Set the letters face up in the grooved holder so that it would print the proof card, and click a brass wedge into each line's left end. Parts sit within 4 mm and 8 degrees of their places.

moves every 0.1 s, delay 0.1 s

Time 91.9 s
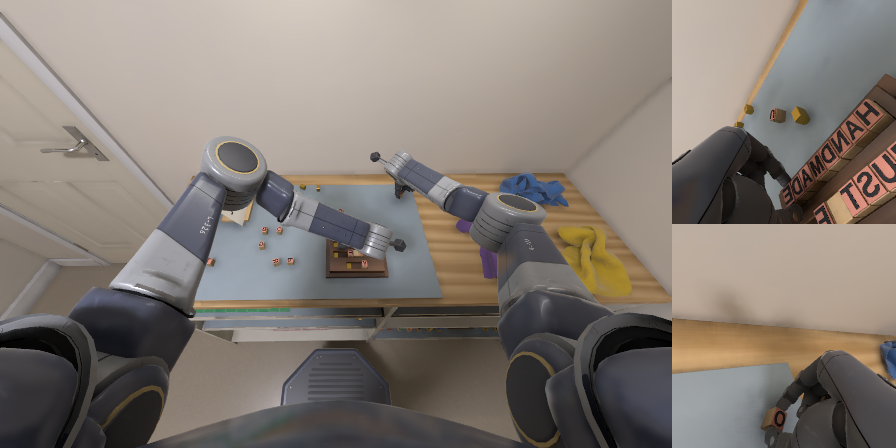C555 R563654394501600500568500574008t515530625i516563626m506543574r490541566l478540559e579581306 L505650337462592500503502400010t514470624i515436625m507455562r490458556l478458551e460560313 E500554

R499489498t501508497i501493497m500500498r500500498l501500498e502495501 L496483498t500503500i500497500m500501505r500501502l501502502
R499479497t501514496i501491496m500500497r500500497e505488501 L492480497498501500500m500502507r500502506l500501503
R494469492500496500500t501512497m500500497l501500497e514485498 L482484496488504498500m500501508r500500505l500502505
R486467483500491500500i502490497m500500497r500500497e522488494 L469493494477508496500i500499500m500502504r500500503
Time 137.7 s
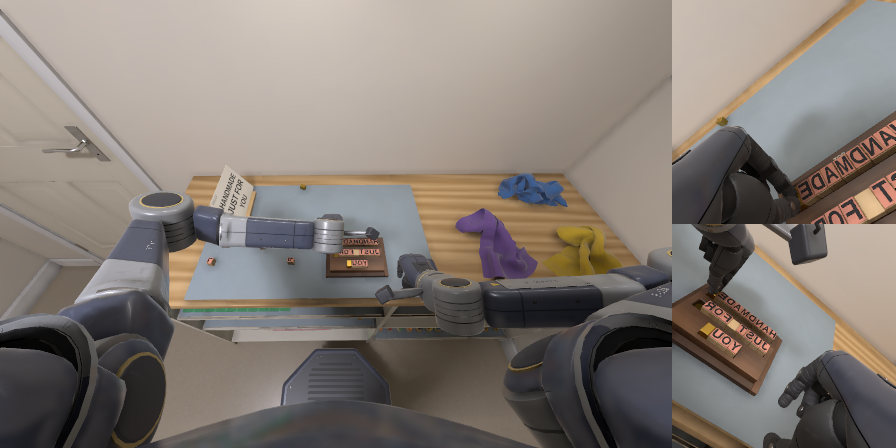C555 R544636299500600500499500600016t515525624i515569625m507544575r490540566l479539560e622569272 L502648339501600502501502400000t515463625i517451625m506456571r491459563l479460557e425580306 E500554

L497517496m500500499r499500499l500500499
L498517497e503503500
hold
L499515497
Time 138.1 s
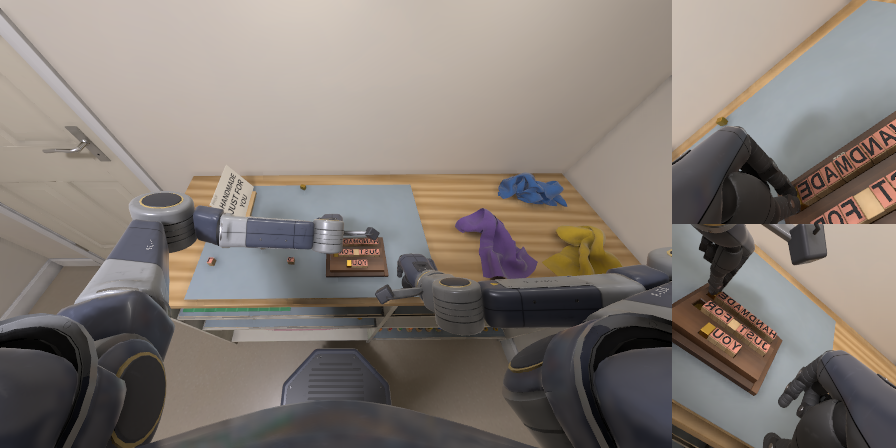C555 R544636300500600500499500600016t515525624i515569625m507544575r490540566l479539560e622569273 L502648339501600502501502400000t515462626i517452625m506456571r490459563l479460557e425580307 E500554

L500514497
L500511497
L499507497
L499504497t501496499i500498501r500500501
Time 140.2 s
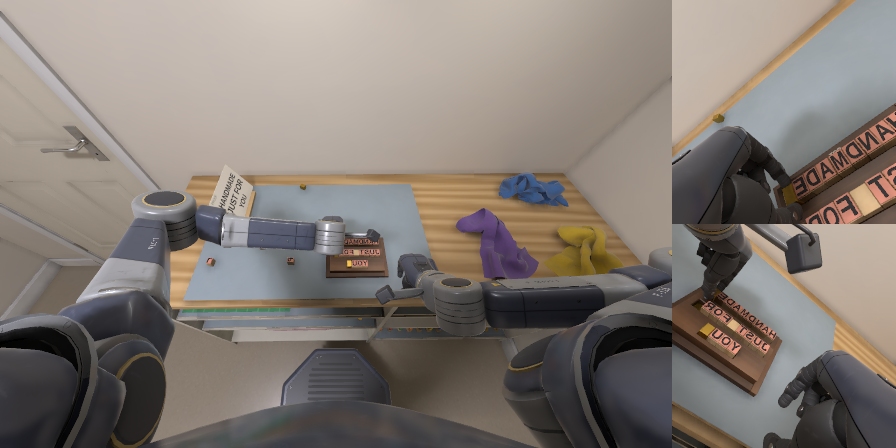C555 R544636299500600500499500600016t515525624i515569625m507544575r490540566l479539560e622568271 L502650337500600500501500400008t515469624i515437626m506456572r490460564l478461558e425580306 E500554

L500493499
L500491499m500500499
L499491498t500497499i500503499l500500499
L499491499
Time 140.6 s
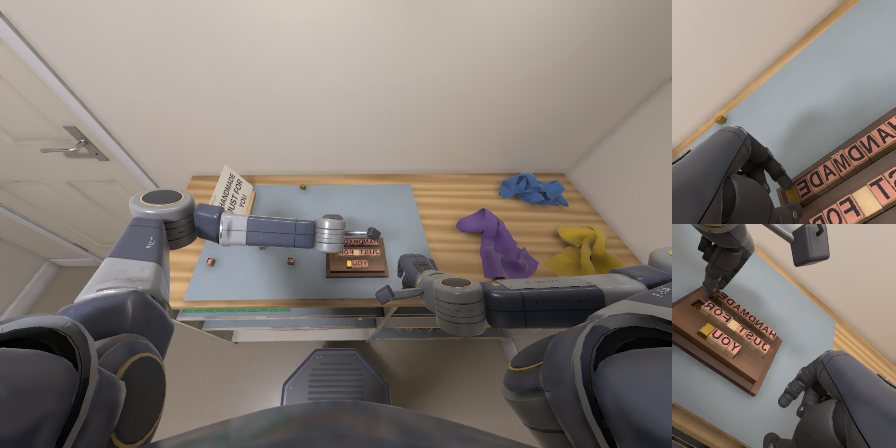C555 R544636299500600500499500600016t515525624i515569625m507544575r490540566l479539560e622568271 L502647337500600500501500400005t515468624i516439625m506456571r490460563l479460557e425579306 E500554

L499493500t500501500i500499500m500500504r500500503l500501503
L499494499t500499500i500501500m500500503r500500502l501501502
Li500501500m500500501r500499500l501500501
L500499499t500499500i500501500m500500498l501499498
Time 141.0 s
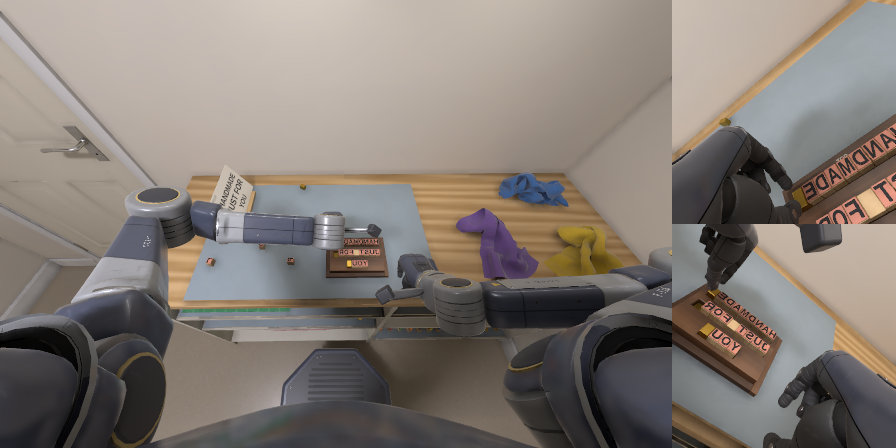C555 R544636299500600500499500600016t515525624i515569625m507544575r490540566l479539560e622568271 L502644337500600500501500400003t515466624i516440625m506456573r490460565l478461559e424578306 E500554

Lt500502501i500498501m500500501r500500501l500500501
hold
L499498501t500507500i499493500
L496494506t500510500i499490500e497493501
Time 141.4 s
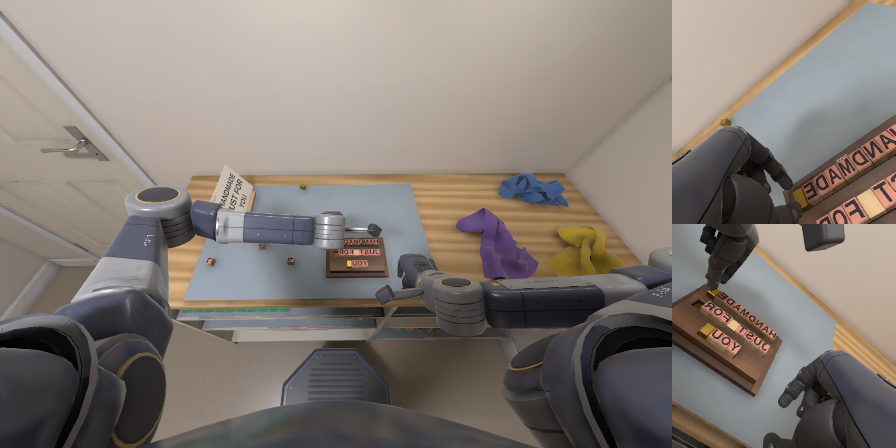C555 R544636299500600500499500600016t515525624i515569625m507544575r490540566l479539560e622568271 L502644337500600500501500400005t515468624i516439626m507456574r490460566l479461559e425578306 E500554

L491491514500499499500e493490500
L483493527500494499500e491494498
L476496540501488498500e493497498
L471498551501484498500e495497499
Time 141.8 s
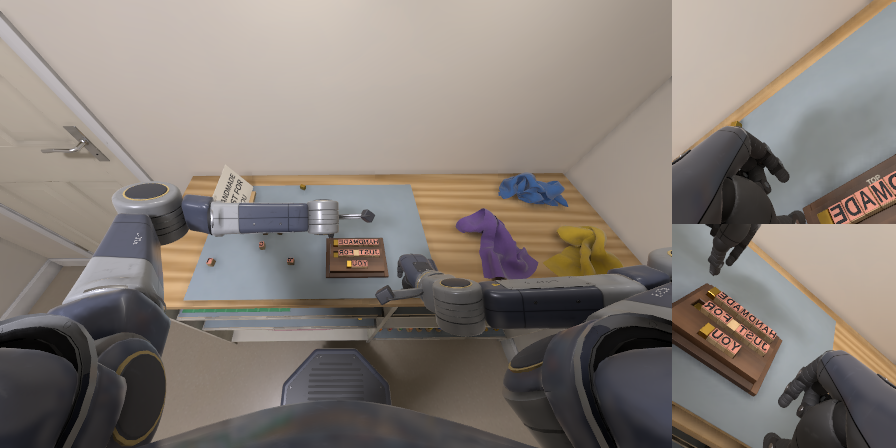C555 R544636299500600500499500600016t515525624i515569625m507544575r490540566l479539560e622569271 L496642347501600500507500400019t515477624i515430625m507456574r490460566l479461559e422575306 E500554

L468499557500482498500e501499501
L466500558500481498500e507500503
L467499558501480498500e513500505
L467499558503480497500e518502506
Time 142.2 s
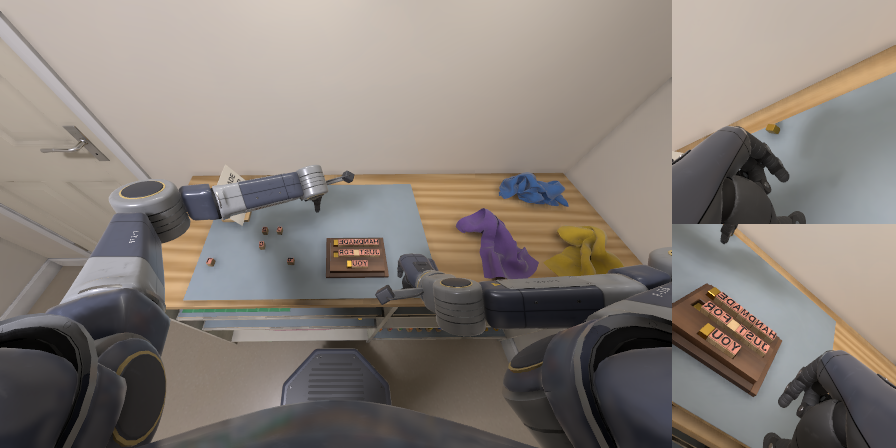C555 R544636299500600500499500600016t515525624i515569625m507544575r490540566l479539560e622569271 L482641372504600500535499406019t515477624i515430626m507456574r490460566l479461559e422574306 E500554

L468500556504481495500e520502506
L471503548504484494500e521503506
L476505539505487495500e522504505
L484509526504490496500
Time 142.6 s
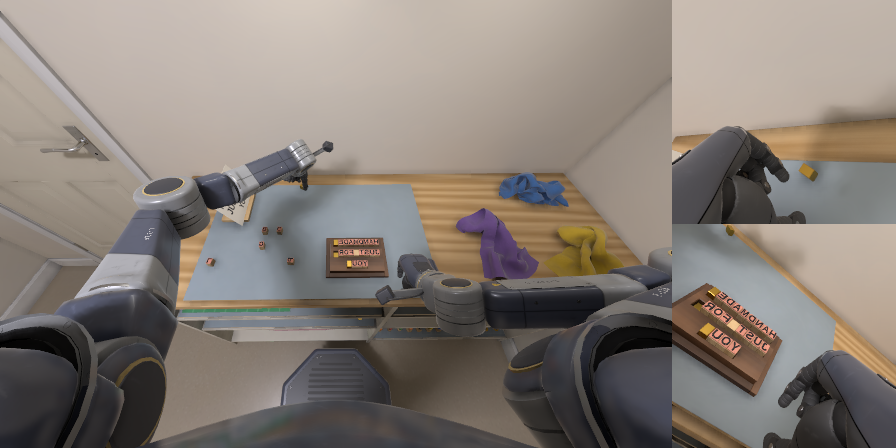C555 R544636299500600500499500600016t515525624i515569625m507544575r490540566l479539560e622569271 L469642396511599506559499419019t515477624i515430626m507456574r490460566l479461559e430575309 E500554

L491511514503493497500
L496507505
L499501500502499500500
L500499499
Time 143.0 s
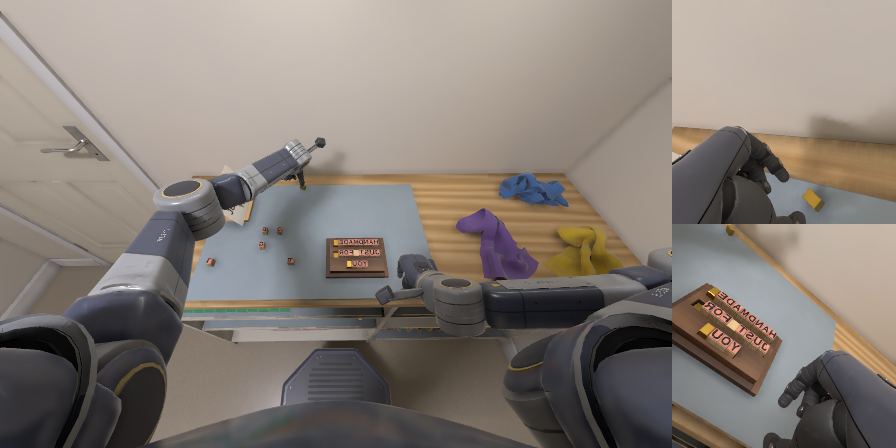C555 R544636299500600500499500600016t515525624i515569625m507544575r490540566l479539560e622569271 L465646402513599511565499424019t515477624i515430626m507456574r490460566l479461559e436577309 E500554

hold
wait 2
L501501499
L505509503
L509518506500501500500
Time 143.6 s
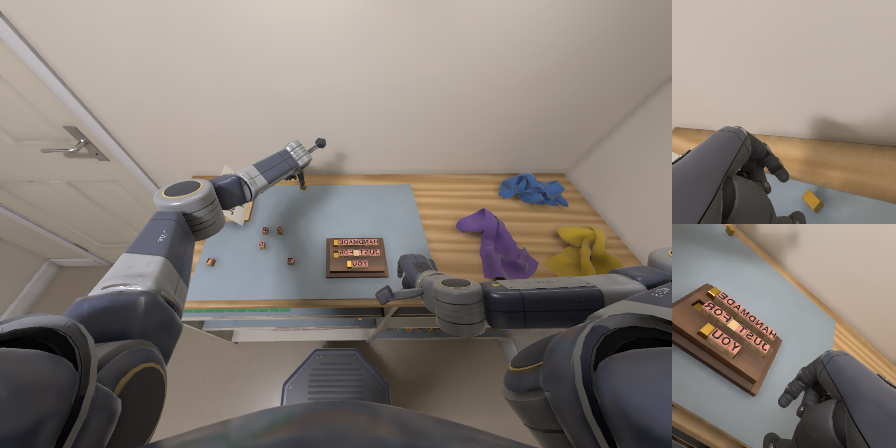C555 R544636299500600500499500600016t515525624i515569625m507544575r490540566l479539560e622569271 L466646402513598512565500424019t515477624i515430626m507456574r490460566l479461559e437577310 E500554

L507518503
L502513500t500495500i500505500
L499506499500500500500
L499502498t500495500i500506500
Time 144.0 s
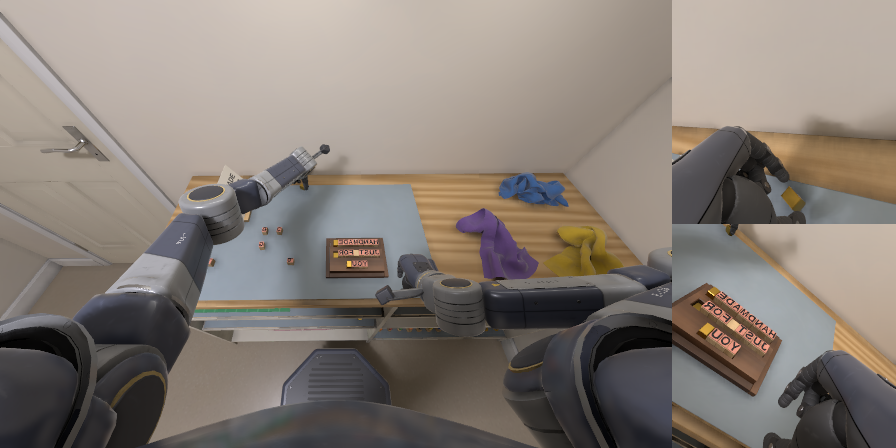C555 R544636299500600500499500600016t515525624i515569625m507544575r490540566l479539560e622569271 L468654404513599511565500424018t515476624i515431626m507456574r490460566l479461559e445580309 E500554

L500500498t500495500i500506500
L499500498t500496500i500506500
L499500498t500500499i500502500
L499498498t501496499i501506498
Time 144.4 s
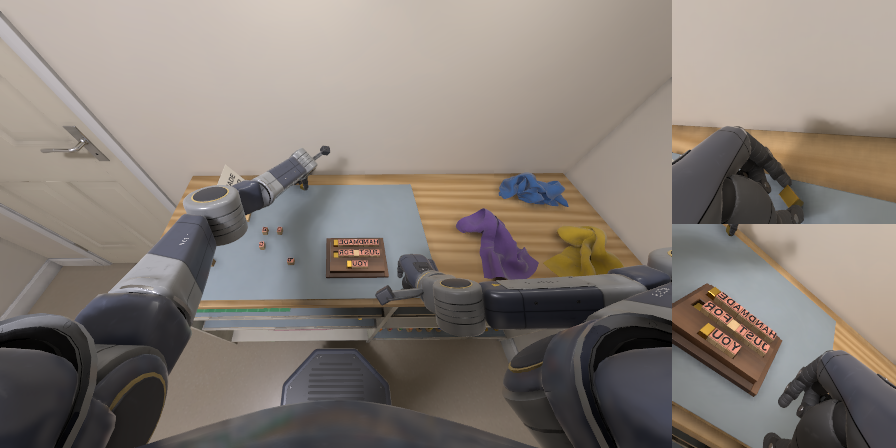C555 R544636299500600500499500600016t515525624i515569625m507544575r490540566l479539560e622569271 L469654405513599511565500424010t515471625i515436626m507456574r490460566l479461559e446581310 E500554

L499490498t501491498i502510497m500500497r500500497l500500498
L500480498500501500500t501488497i502511496l501500497
L502469492499505501500m500500497r500500497
L505463483498509503500t501487497i501511497m500500497r500500497l501499497e470481502
